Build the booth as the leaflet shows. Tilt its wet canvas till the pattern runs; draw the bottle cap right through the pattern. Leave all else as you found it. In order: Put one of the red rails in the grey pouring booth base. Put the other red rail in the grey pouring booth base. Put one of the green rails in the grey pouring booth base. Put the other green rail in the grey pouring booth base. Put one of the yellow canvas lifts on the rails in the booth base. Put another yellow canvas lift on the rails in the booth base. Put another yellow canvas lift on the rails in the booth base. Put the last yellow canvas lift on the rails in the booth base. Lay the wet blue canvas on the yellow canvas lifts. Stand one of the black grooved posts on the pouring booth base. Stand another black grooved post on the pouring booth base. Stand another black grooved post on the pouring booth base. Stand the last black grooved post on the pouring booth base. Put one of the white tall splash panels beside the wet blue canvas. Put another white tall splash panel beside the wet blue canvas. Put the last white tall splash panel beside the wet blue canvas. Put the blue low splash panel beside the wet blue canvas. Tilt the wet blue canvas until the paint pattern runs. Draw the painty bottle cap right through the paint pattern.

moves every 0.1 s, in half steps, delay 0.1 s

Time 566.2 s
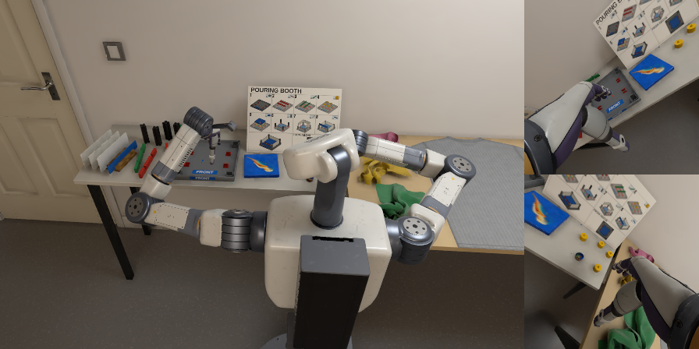C541 R572724514500600500508500600096t515488623i521606624m504606625r487607622l472604602e649693469 L456708520500600500492500400096t515512623i521394624m504394625r487393622l472396602e409712450

hold
R500494500 L500494500
R500482500e500482500 L500482500e500482500
R500464500e500464500 L500464500e500464500
R500450500e500452500 L500450500e501452501
R500446500e499450501 L500446500e502452504
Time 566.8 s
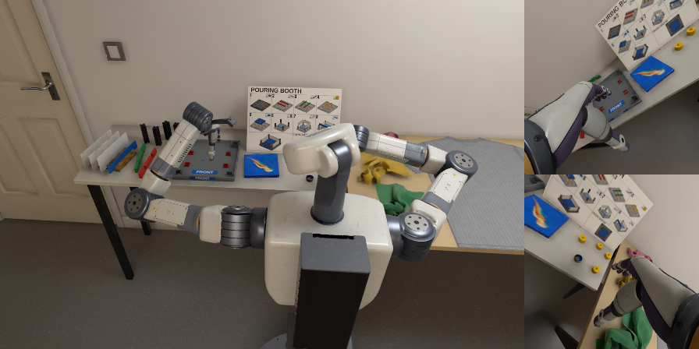C541 R572719514500600500508500600096t515488623i521606624m504606625r487607622l472604602e649689470 L456702520500600500492500400096t515512623i521394624m504394625r487393622l472396602e409708451

R500448500e500452500 L500450500e500452503
R500458500e500458500 L500458500e500460500
R500464500e500460500 L500464500e498460496
R500476500e501468499 L500476500e497466492
L500490500
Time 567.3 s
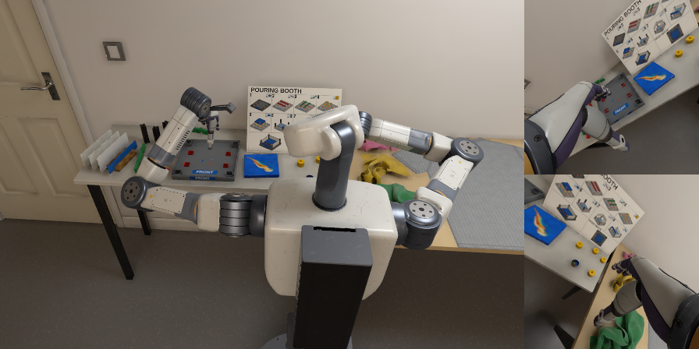C541 R572707514500600500508500600096t515488623i521606624m504606625r487607622l472604602e649677470 L456691520500600500492500400096t515512623i521394624m504394625r487393622l472396602e409696451

hold
hold
hold
hold
L493502516494494495500
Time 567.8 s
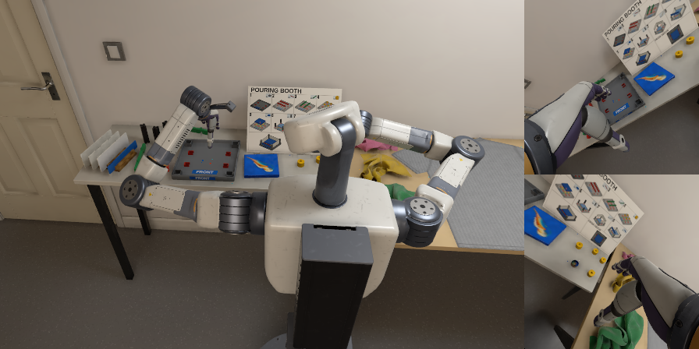C541 R572707514500600500508500600096t515488623i521606624m504606625r487607622l472604602e649675469 L456690520500600500492500400096t515512623i521394624m504394625r487393622l472396602e409694451

L487506532488488486500
L486512533484482482500e511494521
L487512526482480481500e503484511
L489512520481478479500e505488513
L491512519479478478500e503494508
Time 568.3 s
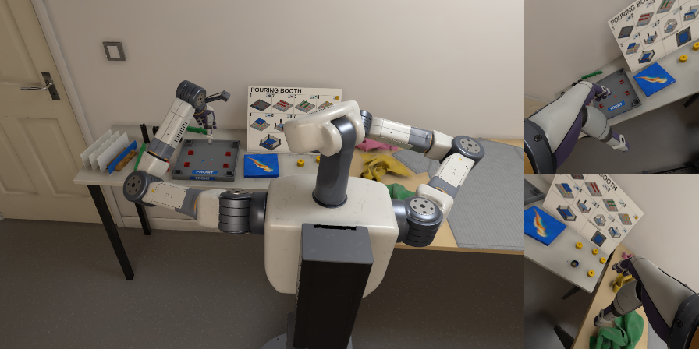C541 R572707514500600500508500600096t515488623i521606624m504606625r487607622l472604602e649675469 L454692526514598488504487401096t515512623i521394624m504394625r487393622l472396602e411693454

L489512520479478478500e502490507
L488512522481478479500
R500500500 L488514522482478478500
L489514520482480478500e506498511
L489512517482480481500e500486506
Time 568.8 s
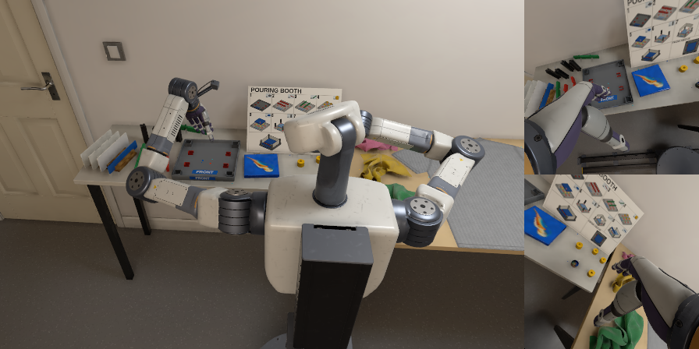C541 R572707514500600500508500600096t515488623i521606624m504606625r487607622l472604602e649675469 L452695531536590476519468407096t515512623i521394624m504394625r487393622l472396602e413692457

L492508514487484485500
L496504507491490492500
L499502501497496497500
hold
L500500500
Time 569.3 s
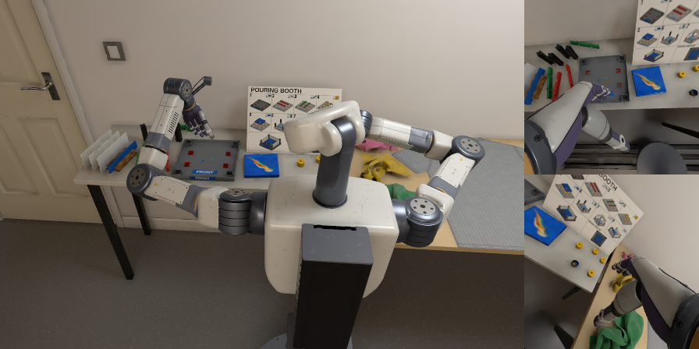C541 R572707514500600500508500600096t515488623i521606624m504606625r487607622l472604602e649675469 L451697533547584472524458413096t515512623i521394624m504394625r487393622l472396602e413691459

hold
hold
R496502499499500504500
R489506495495502509500
R480510492491502516500
R471512490488504522500e500510500
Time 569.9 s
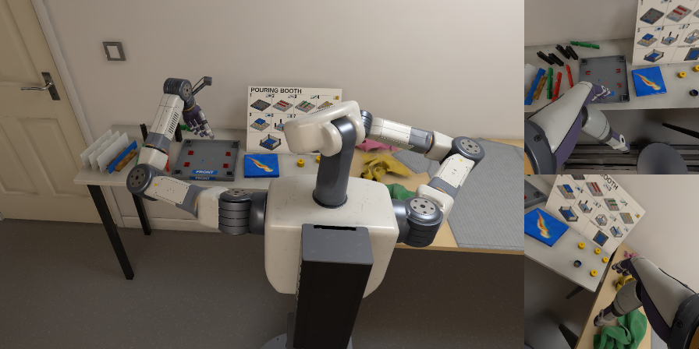C541 R570708513496600498509503600096t515488623i521606624m504606625r487607622l472604602e649676469 L451697533547584472524458413096t515512623i521394624m504394625r487393622l472396602e413691459

R464514486484506529500e506512497
R455514480479508538500e504516496
R450512475473510543500e504522496
R444506472468514549500e505520494
R438498472462518555500e507524493
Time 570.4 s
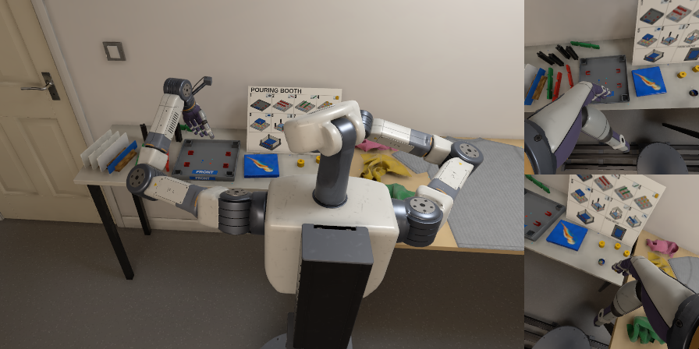C541 R558711507465592481511524596096t515488623i521606624m504606625r487607622l472604602e650680469 L451697533547584472524458413096t515512623i521394624m504394625r487393622l472396602e413690458

R434486471457522561500e504524493
R434478471448526564500e505532491
R435462475441532568500e508534488
R442448486433536572500e507538487
R449434499425540575500e508538486
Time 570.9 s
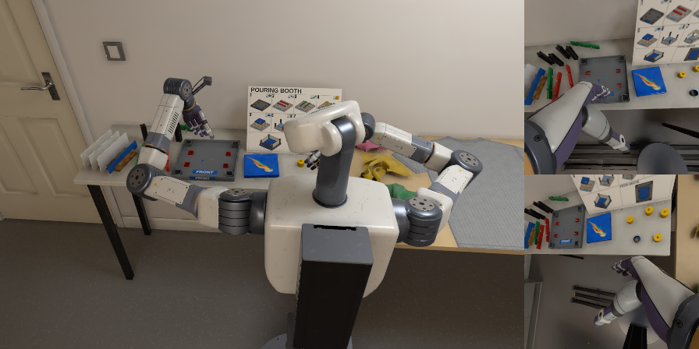C541 R538703500417543465505569573096t515488623i521606624m504606625r487607622l472604602e651687467 L451697533547584472524458413096t515512623i521394624m504394625r487393622l472396602e413690458

R462424514416542578500e507538484
R480416533406544580500e505540483
R500416555398544580500e508542480
R522422578391546581500e508542477
R547436599384546586500e508544474
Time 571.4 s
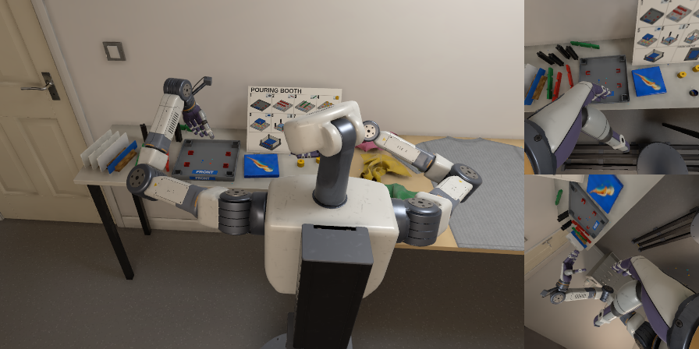C541 R532679510409460503460591507096t515488623i521606624m504606625r487607622l472604602e653697463 L451697533547584472524458413096t515512623i521394624m504394625r487393622l472396602e413691459

R572458616378546589500
R595488627374544591500
R610516628376544592500
R617540618383544593500
R615552599391542593500
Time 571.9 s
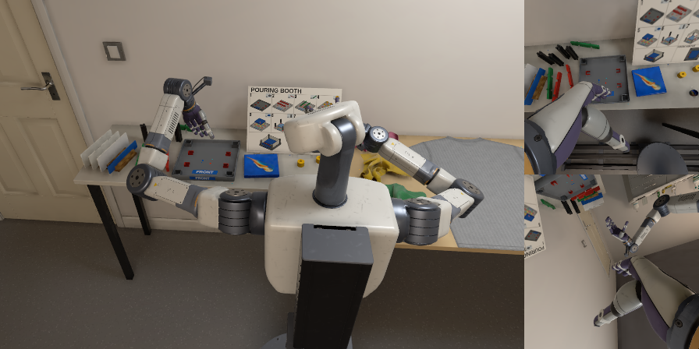C541 R557674544470460587405511472096t515488623i521606624m504606625r487607622l472604602e655707456 L451697533547584472524458413096t515512623i521394624m504394625r487393622l472396602e413691458

R603552577400538592500e507508487
R584544557410534591500e507490498
R562534539422530586500e504482507
R546528527431530586500e503478511
R539520517436530586500e502472513
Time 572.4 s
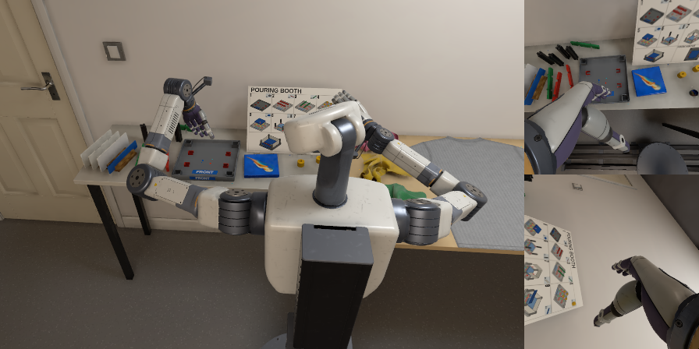C541 R581689560503533594431433525096t515488623i521606624m504606625r487607622l472604602e656708454 L451697533547584472524458413096t515512623i521394624m504394625r487393622l472396602e413691459

R540512510443532584500e506466511
R550502505445536585500e509464508
R571490500448540585500e517460499
R593482497453540574500e526456486
R613488491457540555500
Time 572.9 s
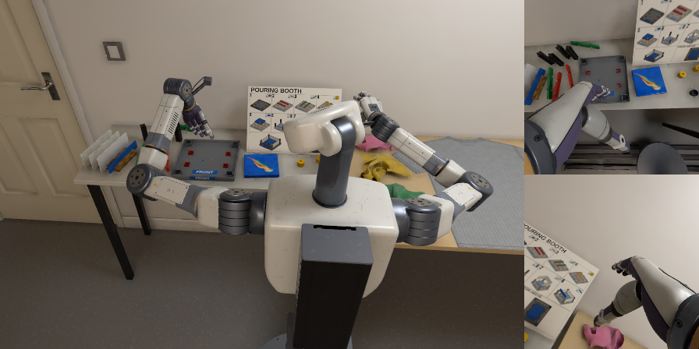C541 R595691561486572568505432573096t515488623i521606624m504606625r487607622l472604602e658699456 L451697534547584472524458413096t515512623i521394624m504394625r487393622l472396602e413691458

R623502483455536537500
R624520473451532526500
R618530462448528520500e523484472
R603534451448522517500e519492474
R587532442451514517500e519496471
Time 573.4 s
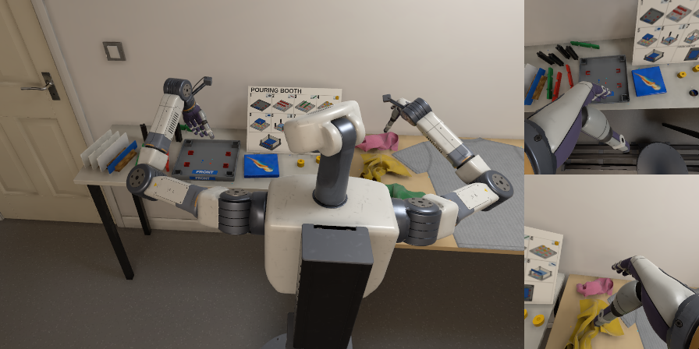C541 R625696553478589539545474585096t515488623i521606624m504606625r487607622l472604602e666691448 L451697533547584472524458413096t515512623i521394624m504394625r487393622l472396602e413691458

R573524437454508517500e519490471
R560516433457504517500e516492474
R547506435461500518500
R536502438465496517500
R526496443471494517500
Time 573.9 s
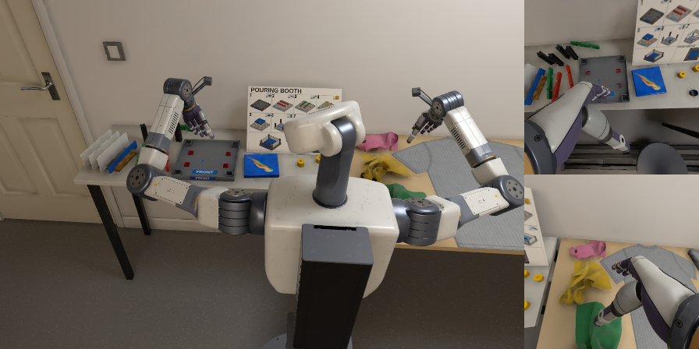C541 R641700535464593504550515586096t515488623i521606624m504606625r487607622l472604602e671690441 L451697533547584472524458413096t515512623i521394624m504394625r487393622l472396602e413691459

R522492447476494516500
R520492453479494513500
R514492458483494512500
R510490466486494512500e503500494
R508492474489494509500
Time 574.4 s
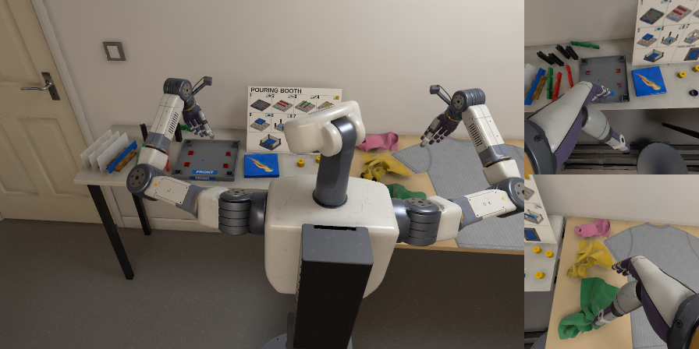C541 R645698521452587485542537583096t515488623i521606624m504606625r487607622l472604602e673687436 L451697533547584472524458413096t515512623i521394624m504394625r487393622l472396602e413691459

R505494483493496504500
R503496491497498503500
R501498496
hold
hold
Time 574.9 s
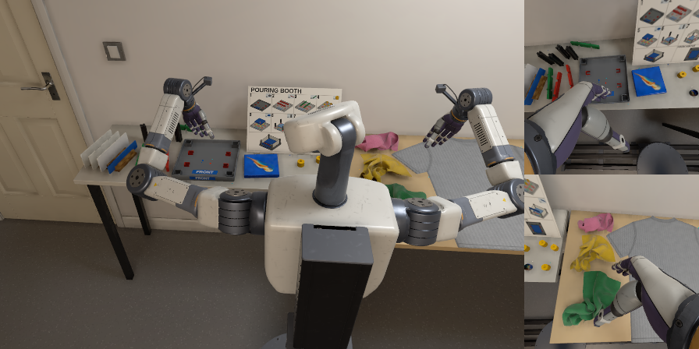C541 R646697518450584480538542582096t515488623i521606624m504606625r487607622l472604602e674687435 L451697533547584472524458413096t515512623i521394624m504394625r487393622l472396602e413691459

hold
B500502500
B500508500
B500517500
B500526500
B500535500
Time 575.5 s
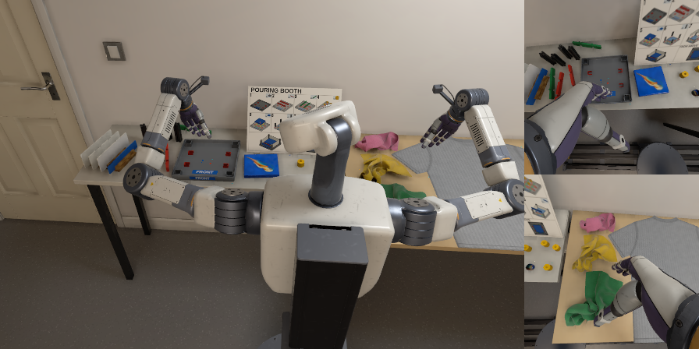C541 R642697518449584480538542582096t515488623i521606624m504606625r487607622l472604602e670687435 L447696534546584472524458413096t515512623i521394624m504394625r487393622l472396602e410691459

B500543500
B499550499
B499556499
B500561500
B500565500
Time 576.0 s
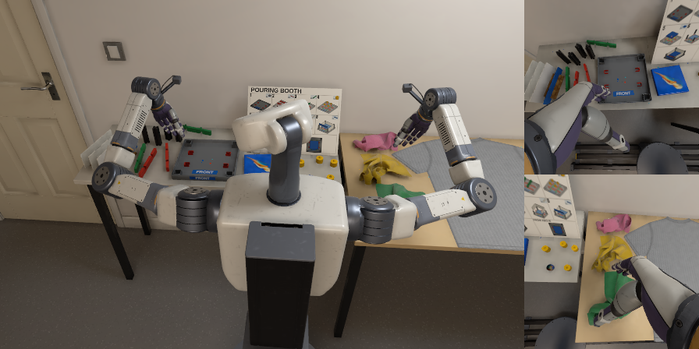C541 R617697519449584481538542582096t515488623i521606624m504606625r487607622l472604602e647687437 L422696536546584472524458413096t515512623i521394624m504394625r487393622l472396602e386691461

B500568499
B500570499
B499570500
B499570500
B500568500
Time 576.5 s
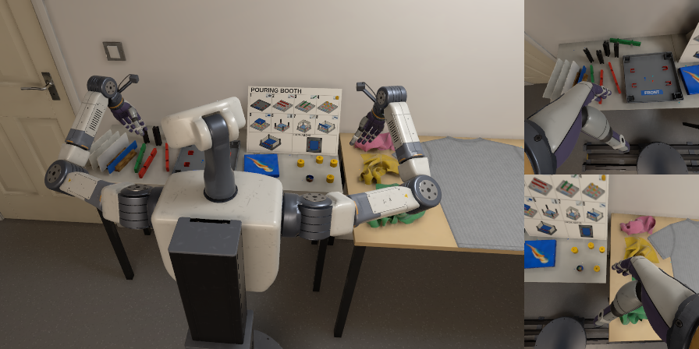C541 R583697522449584480538542582096t515488623i521606624m504606625r487607622l472604602e610687440 L388697539546584472524458413096t515512623i521394624m504394625r487393622l472396602e350691464

B500565499
B499561499
B499556500
B500549500
B500542500
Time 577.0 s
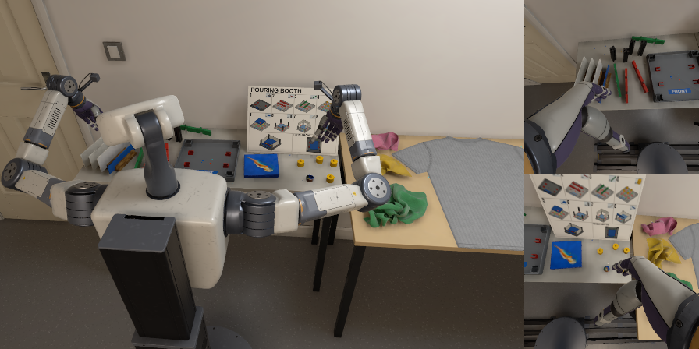C541 R549697525450584481538542582096t515488623i521606624m504606625r487607622l472604602e576687442 L354697541547584472524458413096t515512623i521394624m504394625r487393622l472396602e316691466

B499534500
B499527500
B500518499
B500509500
L504500501
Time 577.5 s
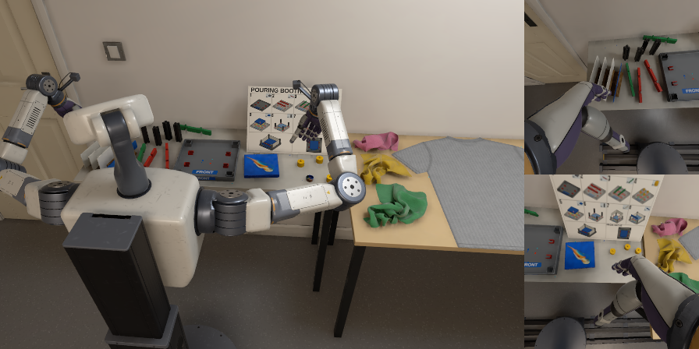C541 R531697526450584481538542582096t515488623i521606624m504606625r487607622l472604602e559687443 L336697543547584472524458412096t515512623i521394624m504394625r487393622l472396602e298691468

hold
hold
hold
hold
hold
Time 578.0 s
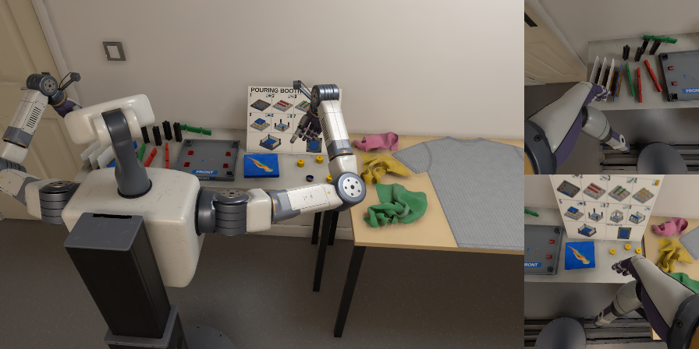C541 R532697526449584481538542582096t515488623i521606624m504606625r487607622l472604602e558687443 L337697542546584472524458412096t515512623i521394624m504394625r487393622l472396602e298691468

hold
hold
hold
Lr500504501
Li501500500m501500500r500524499l501512505
Li502500500m502500500r501558481l505543504
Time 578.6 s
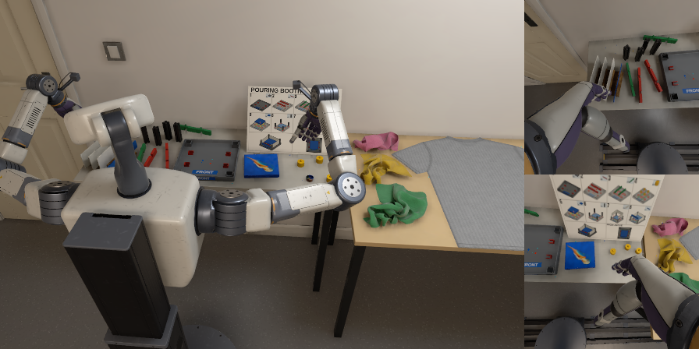C541 R531697526449584481538542582096t515488623i521606624m504606625r487607622l472604602e558687443 L336697542546584472524458412096t515512623i521394624m504394625r487394622l472396602e298691468

Li502500500r502560455l507563481
Lr502538451l505550456
Lr501511467l503523458
Lr501501488l501502477
Ll500498493
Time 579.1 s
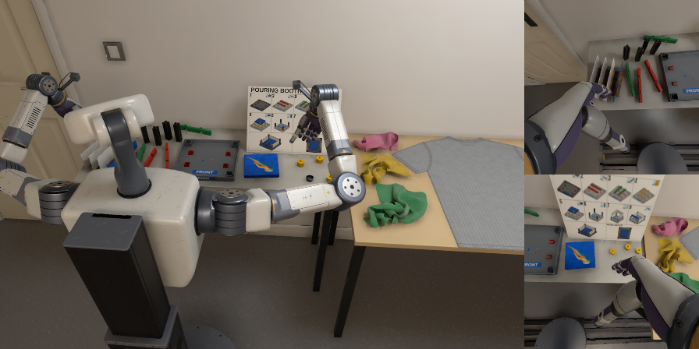C541 R531697526449584481538542582096t515488623i521606624m504606625r487607622l472604602e558687443 L336697542546584472524458413096t515512623i523394624m506394625r489460573l478463569e298691468

Lr501500498l500499496 B500500499
Lr500499496l500499497 B500503491
B500507479
B500511465
B500515453
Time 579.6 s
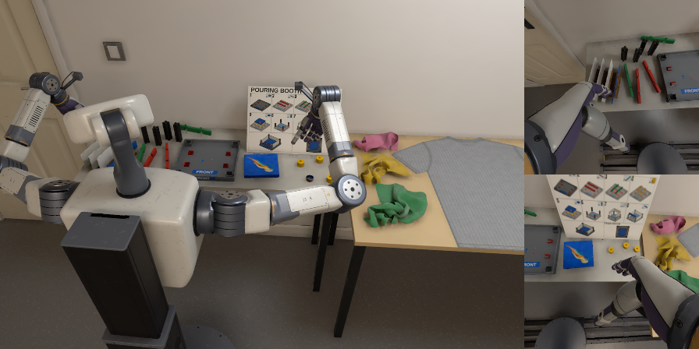C541 R534697523449584482541542581096t515488623i521606624m504606625r487607622l472604602e558687440 L339697545546584471521458412096t515512623i523394624m506394625r490460567l478461560e298691471

B499519443
B497522435
B496524428
B495526424
B494525424
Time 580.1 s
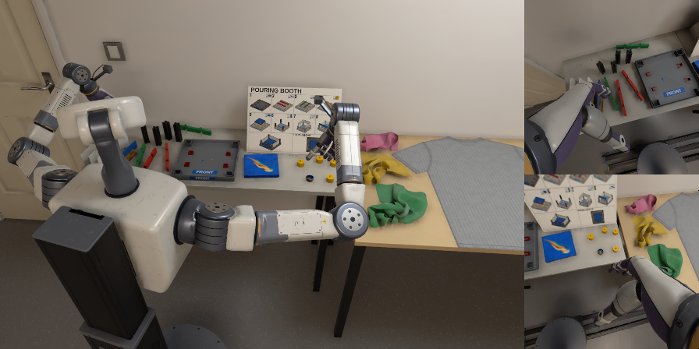C541 R547697496446584494557542570096t515488623i521606624m504606625r487607622l472604602e553687409 L363697560538584461501458409096t515512623i523394624m506394625r490460566l478460560e307691497

B492524426
B491522429
B491519436
B492516444
B493513456
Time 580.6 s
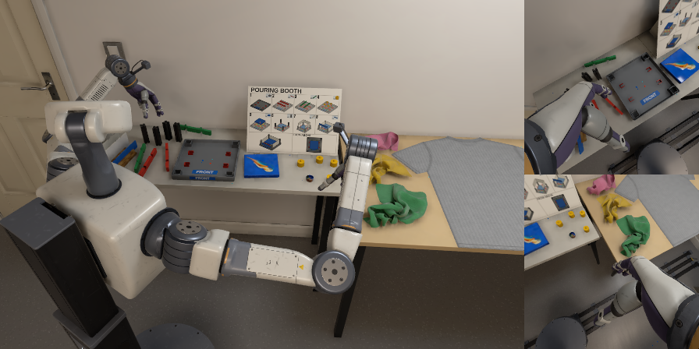C541 R555697457447584509574542552096t515488623i521606624m504606625r487607622l472604602e537687372 L394697568526584453477458412096t515512623i523394624m506394625r490460566l478460560e323691523

B494509468
B497505481
hold
hold
hold
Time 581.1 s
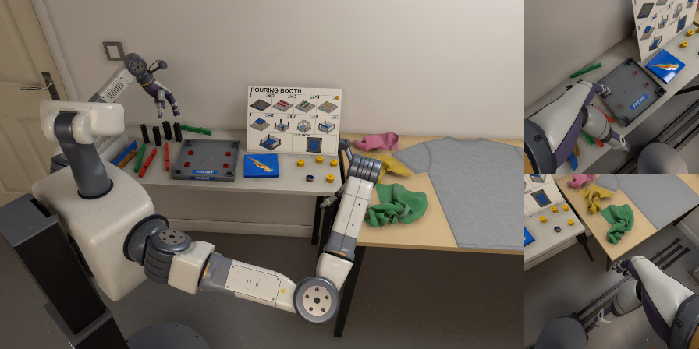C541 R555697440448584514579542544096t515488623i521606624m504606625r487607622l472604602e528687358 L407697568521584450468458415096t515512623i523394624m506394625r490460566l478460560e332691530

hold
hold
L493524507508514500500t500492501i500511501m500508500
L486552515518530498500t500488501i500515501m500512500
L481568520523540496500t500487501i501513500m500512500
